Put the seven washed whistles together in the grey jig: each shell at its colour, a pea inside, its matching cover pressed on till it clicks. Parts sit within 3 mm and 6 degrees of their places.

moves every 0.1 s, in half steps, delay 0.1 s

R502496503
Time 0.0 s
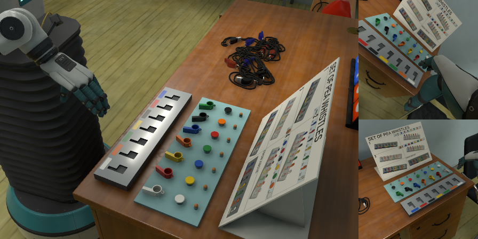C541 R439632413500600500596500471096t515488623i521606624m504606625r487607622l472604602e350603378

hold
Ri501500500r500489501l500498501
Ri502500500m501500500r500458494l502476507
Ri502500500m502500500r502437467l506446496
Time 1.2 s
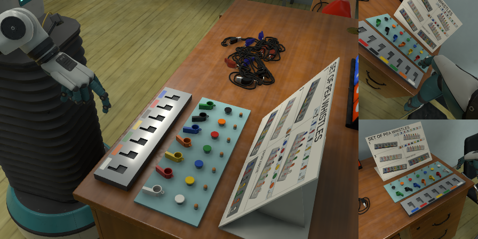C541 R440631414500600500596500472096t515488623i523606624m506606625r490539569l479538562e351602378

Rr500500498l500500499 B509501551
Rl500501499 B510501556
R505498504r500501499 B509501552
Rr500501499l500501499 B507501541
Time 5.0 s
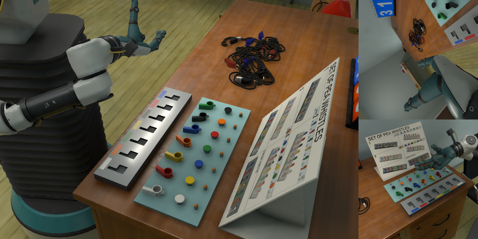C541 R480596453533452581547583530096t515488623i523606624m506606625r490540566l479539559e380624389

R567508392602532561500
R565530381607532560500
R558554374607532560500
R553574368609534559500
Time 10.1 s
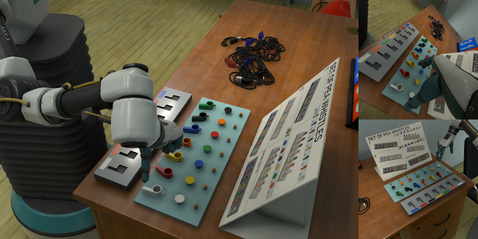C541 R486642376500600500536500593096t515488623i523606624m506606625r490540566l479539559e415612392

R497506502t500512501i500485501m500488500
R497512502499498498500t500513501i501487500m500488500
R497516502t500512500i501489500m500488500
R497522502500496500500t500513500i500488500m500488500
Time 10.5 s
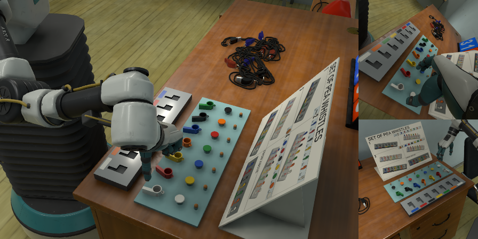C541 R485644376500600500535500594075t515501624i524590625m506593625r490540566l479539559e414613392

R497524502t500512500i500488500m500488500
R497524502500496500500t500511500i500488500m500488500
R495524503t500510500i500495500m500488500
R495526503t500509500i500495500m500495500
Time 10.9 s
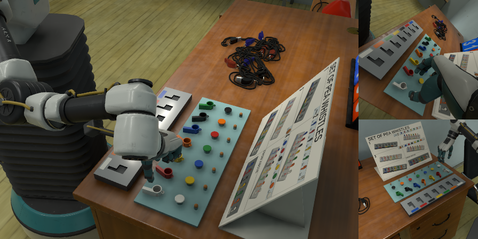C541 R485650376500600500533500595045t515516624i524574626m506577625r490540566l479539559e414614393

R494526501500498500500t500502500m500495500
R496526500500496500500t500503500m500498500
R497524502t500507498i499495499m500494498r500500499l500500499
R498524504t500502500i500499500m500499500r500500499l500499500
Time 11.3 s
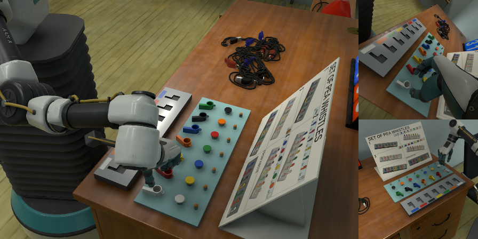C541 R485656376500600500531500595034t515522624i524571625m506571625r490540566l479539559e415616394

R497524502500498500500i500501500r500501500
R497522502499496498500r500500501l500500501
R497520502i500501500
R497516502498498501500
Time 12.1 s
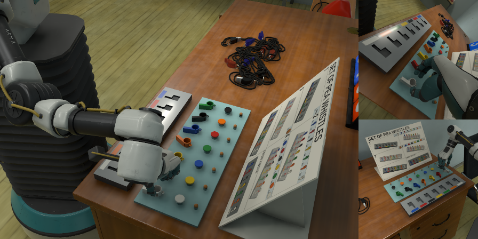C541 R484664376500600500528500596033t515523624i524571625m506570625r490540567l479539560e416618396

hold
hold
hold
R498504501
R497512502497500499500
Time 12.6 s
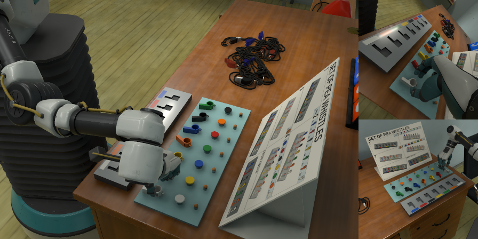C541 R484665376500600500527500596033t515523625i524571625m506570625r490540567l479539560e417618397

R497518502
R497516502t500507500i500494500m500494500
R499508503t500513500i500488500m500488500
R498502504t500511500i500489500
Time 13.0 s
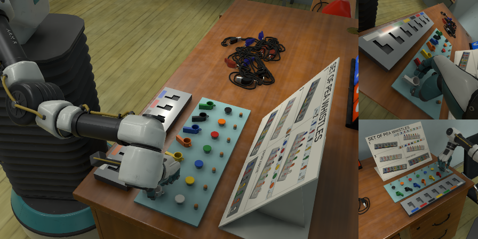C541 R484669375500600499527501596026t515526625i524568625m506567626r490540567l479539560e417619398

R498498504t500505499i500498500m500498499r500500499l500500499
Rt501508497i499499499m500498498r500500497l500500497
hold
Rt501510497i499495498m500494498r500500497l501500497
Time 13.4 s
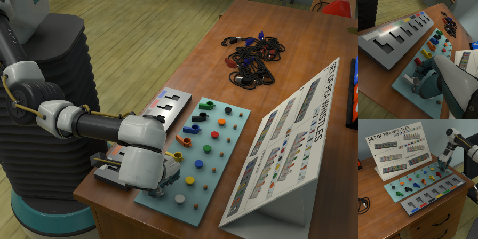C541 R484669375500600499527501596017t515531624i524564626m506563625r490540565l479539558e417619398

R498482504t500508498r500500497l501501497
R492466507
R476456514500502500500r500500497l500500498
R457456525500504500500t500509498r500500497l500500498
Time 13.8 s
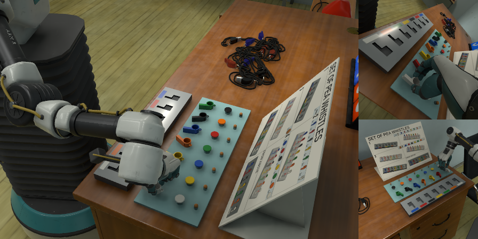C541 R484665376500600499528501596017t515531624i524563625m506562625r490540561l479540555e416619397

R439468538502504499500
R426480548502504499500
R424492551502504499500r500501498l500501499
R430498550503504501500
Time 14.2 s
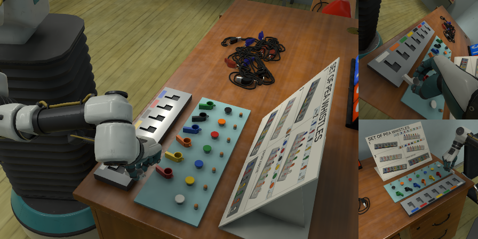C541 R472660383500600499530501595017t515531624i524563625m506562625r490540559l479540553e396618387

R442506543503504501500
R456512532503504501500r500501499l500501499
R473512521
R487510510502502499500
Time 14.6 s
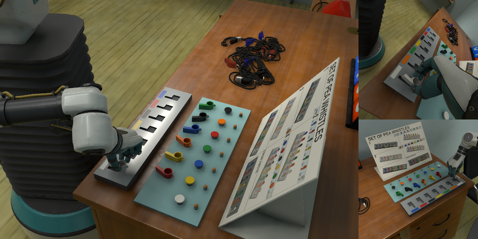C541 R461662391500600500533500595017t515531624i524563625m506562625r490541557l478541552e379605378

R495506503500502500500r499502499
hold
hold
R499498503
hold
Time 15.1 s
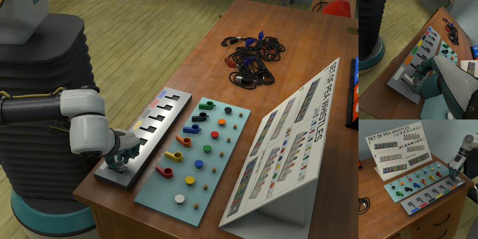C541 R460664392500600500534500594017t515531624i524563625m506562625r490543556l478542551e377603377

hold
hold
R499498503499494498500
R499498503497488499500
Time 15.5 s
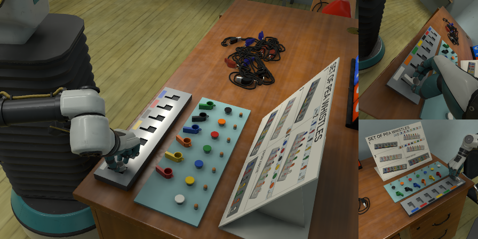C541 R460664392500600500534500594017t515531624i524563625m506562625r490543556l478542551e377604378

R500498504497486499500
R500500504497488499500
R499500503
R497502502
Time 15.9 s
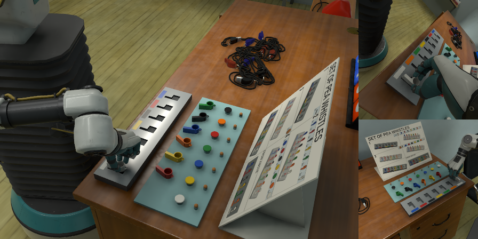C541 R460665392501600498526501597017t515531624i524563625m506562625r490543556l478542551e379608379

R498504501
R498504501
R499504503
R499502503
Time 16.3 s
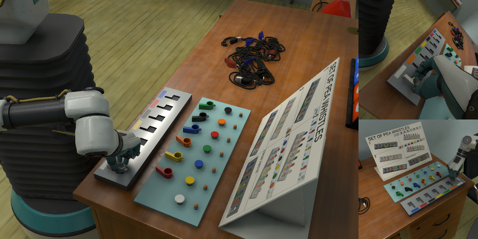C541 R460666392501600498525502597017t515531624i524563625m506562625r490543556l478542551e379609380

R499500503
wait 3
R498498501
hold
R500498500
hold
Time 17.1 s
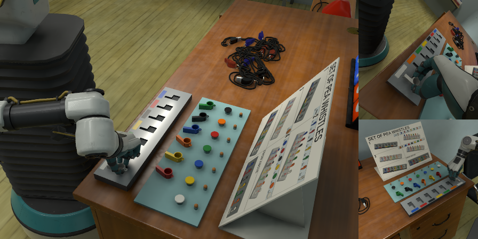C541 R460667392501600498525502597017t515531624i524563625m506562625r490543556l478542551e379610380

hold
R499498503
hold
Rt500505499i500498500m500498500
R499496503500498500500t500501500i500501500m500500501
Rt500498500i500502500m500502500
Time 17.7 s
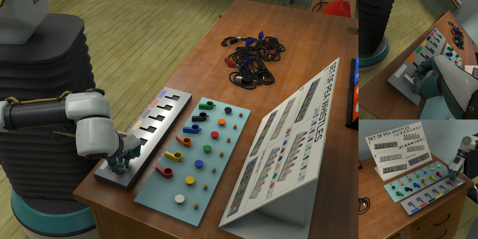C541 R460667392501600498525502597017t515530625i524563625m506563626r490543556l478542551e379610381

R498496501t500496500i500504500m500504500
R499488503t500492500i500508500m500508499r500499502l500499501
R500474504500502500500i500506500r500500504
R514468513500508500500t500496500i500503500r500499504l501497504
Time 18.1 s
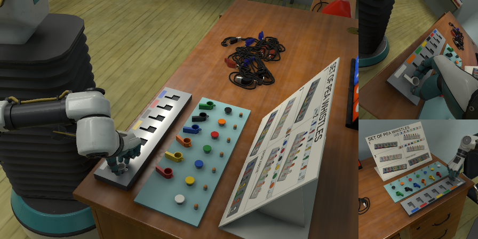C541 R461666392501600498524501597029t515525625i524569625m506569625r490542557l478541552e380610380

R537474525500516500500m500501500r501497504l501499505
R560486539500522500500r500497504l501499503
R574492547500526500500r500498503l500500502
R580496550500526500500t500501500r500500502l500500502
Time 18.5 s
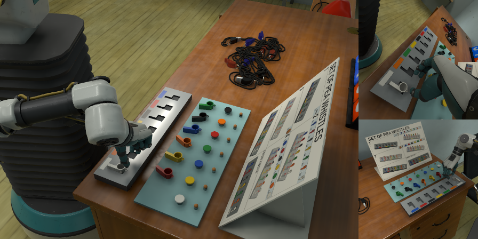C541 R469662397500600499535501594033t515522625i524571625m506571625r490539563l479539556e384615383

R580496550500526500500r500500502
R578496550500526500500l500500502
R578496550499524498500r500501502
R576496551501524497500
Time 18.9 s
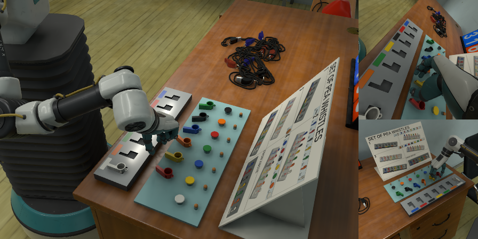C541 R485662407499600499552501586033t515523625i524571625m506571625r490539565l478539559e398630398

R574498547499526498500l501500501
R564500542500524500500
R550506534500522500500
R534510522499518498500
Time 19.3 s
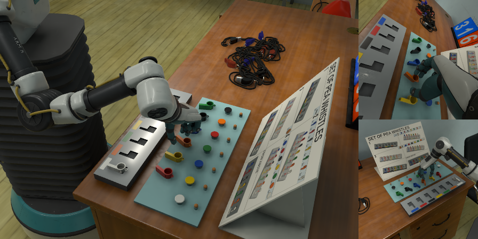C541 R500662416499600500565500576033t515523625i524571625m506571625r490540566l479539560e412637413

R519512512499514498500
R508508507499508498500
hold
hold
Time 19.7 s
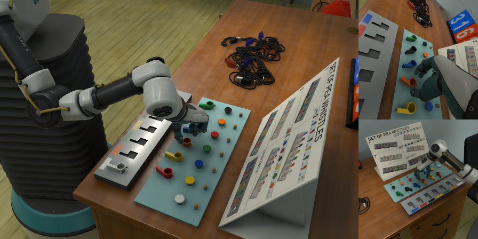C541 R504665418500600500572500570033t515523625i524571625m506571625r490540566l479539560e415638419

hold
R497504502
R497514502
R497518502
R499516503t500507500i500495500m500494500
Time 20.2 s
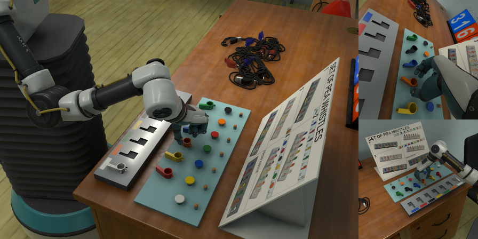C541 R504666418500600500571500570033t515523625i524571625m506571625r490540566l479539560e415639419

R499510503t500512500i500489500m500488500
R499504503t500508500i500489500m500489500
R498500501t500505498i499498499m500498499r500500499l500500499
Rt501509497i499500499m500500498r500500497l500500497
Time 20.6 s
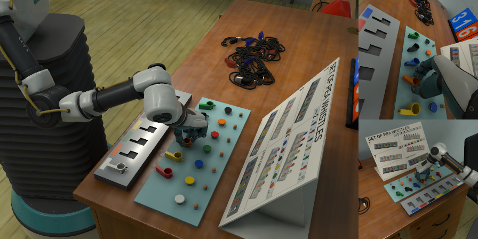C541 R504669418500600500571500570018t515530625i524563626m506562626r490540566l479539560e414640420

hold
R498494501i500496499m500497499r500500497l501500497
R497482502m500496499r500500497l501501498
R492466502500498500500r500500497l501501498
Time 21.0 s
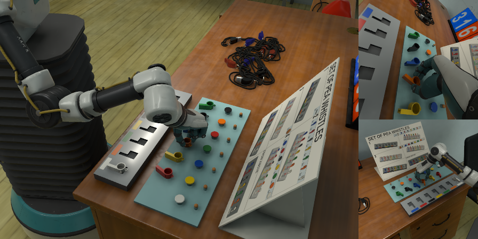C541 R504669418500600500571500570017t515532624i524565625m506564625r490540563l479539557e414640420

R474456495500488500500r500500497l500500498
R451456484500480500500
R429468474500476500500r500500497l500500498
R416482470502476499500
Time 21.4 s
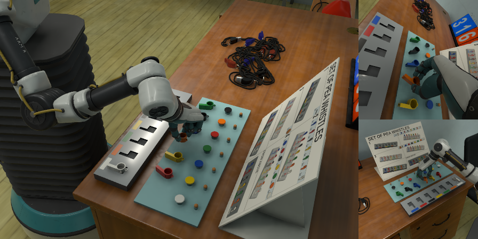C541 R499663416500600500566500575017t515532624i524564625m506564625r490540560l479540554e412638414

R408492470501474502500
R408496470501474502500i499496499r499501499l500501499
R411498471500476500500
R417500472500476500500
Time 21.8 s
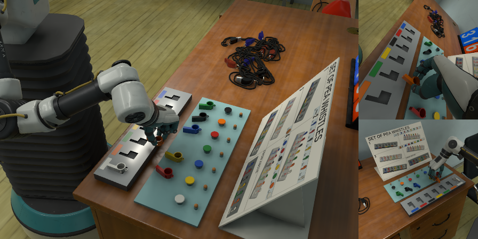C541 R482661410500600499552500585017t515532624i524564625m506564625r490540558l479540552e395631397

R431504477501476502500t500507498r500502499l500501499
R449510484503478501500
R470514492503484501500
R486512496500490500500
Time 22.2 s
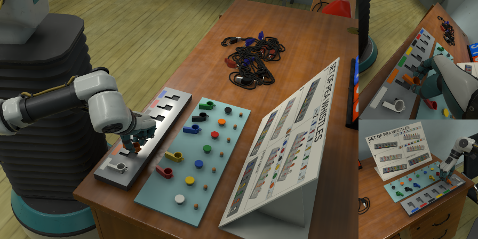C541 R468662405500600500538500593017t515532624i524564625m506564625r490542557l478542551e383618385

R496506500
R497502502
hold
R498498501
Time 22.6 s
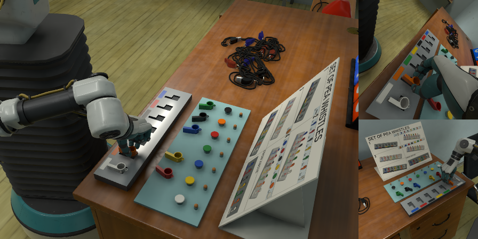C541 R466664405500600500534500594017t515532624i524564625m506564625r490543557l478542551e382618385

hold
hold
hold
R500498500501492502500
R500500500503486501500
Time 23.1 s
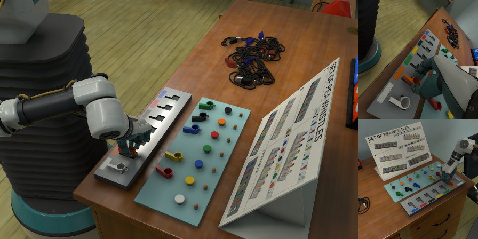C541 R466665404500600500533500594017t515532624i524564625m506564625r490543557l478542551e382618385

R501502502503490501500
R498502501
R498504501
R498504501
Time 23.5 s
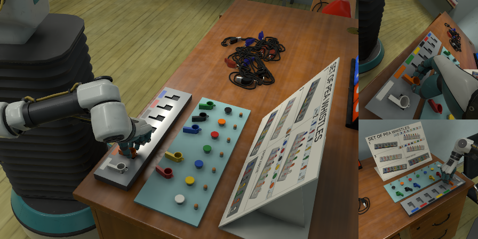C541 R466666404499600501528499596017t515532624i524564625m506564625r490543557l478542551e384621387

R499504503
R499502503
hold
hold
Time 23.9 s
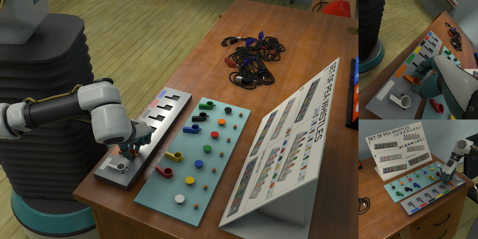C541 R466667404499600501528499596017t515532624i524564625m506564625r490543557l478542551e384622388

hold
Rt500503499i500498499m500498499
R498496501t500501500i500500501m500499500
R498494501t500498500i500502500m500502500
R499490503t500496500i500504500m500505500
